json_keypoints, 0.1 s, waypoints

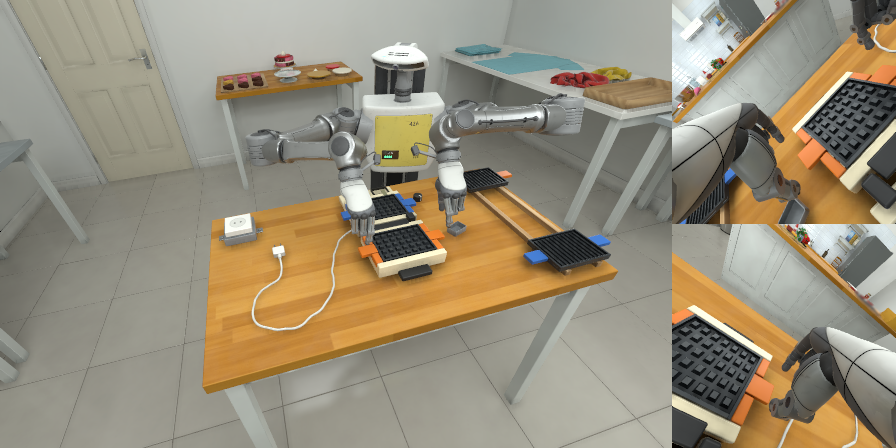R 677 -161 908, 1 0 -100, 96 28 1, 29, tips 13 19 134, 16 82 135, 7 47 80, -11 43 71. L 593 72 905, 3 4 -100, -100 -8 -3, 42, tips 12 -12 134, 16 -93 135, 7 -47 80, -11 -44 71. Base. Camera 1373 -170 1475, -79 -7 -61, -5 100 -6
{"right": {"points": [676.0, -160.5, 1027.6, 653.2, -167.4, 907.4, 700.7, -153.8, 907.8], "thumb": [13.5, 19.1, 133.5], "index": [16.5, 82.1, 135.1], "middle": [6.9, 47.3, 80.0], "ring": [-10.7, 43.4, 71.1]}, "left": {"points": [589.7, 66.8, 1024.5, 562.3, 69.6, 903.7, 623.7, 74.5, 905.6], "thumb": [12.3, -12.0, 133.7], "index": [16.3, -92.6, 135.1], "middle": [6.7, -47.0, 79.8], "ring": [-10.8, -43.7, 71.0]}, "base": [0.0, 0.0, 0.000]}

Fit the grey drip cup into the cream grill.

{"right": {"points": [676.9, -161.2, 1027.6, 652.8, -167.5, 907.6, 700.6, -153.9, 907.6], "thumb": [13.6, 19.2, 133.5], "index": [16.5, 81.4, 135.1], "middle": [7.1, 47.4, 80.4], "ring": [-10.8, 44.1, 70.7]}, "left": {"points": [578.6, 75.8, 1022.5, 552.4, 86.3, 901.8, 614.5, 80.9, 903.9], "thumb": [12.5, -11.4, 133.7], "index": [16.3, -90.6, 135.1], "middle": [6.7, -46.8, 79.7], "ring": [-10.8, -43.4, 70.6]}}
